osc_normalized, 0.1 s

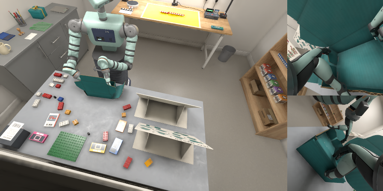R 503 -77 860, 29 20 -94, 7 97 23, 46, tips 13 8 104, 18 66 105, 4 66 105. L 474 75 860, 2 1 -100, -89 -46 -3, 81, tips 13 31 89, 18 -110 90, 4 -111 91. Base. Camera 1166 348 1741, -57 3 -82, -5 100 7

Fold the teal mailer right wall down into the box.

[-0.003, -0.002, -0.022, -0.057, -0.076, -0.010, -0.10, 0.000, 0.000, 0.000, 0.000, 0.000, 0.000, 0.000, -0.008, 0.000, 0.000, 0.000, 0.000, 0.000, 0.000, 0.000, -1.00, 0.000, 0.000, 0.000, 0.000, 0.000, 0.000, 0.000, 0.000, 0.000, 0.000, 0.000, 0.000]
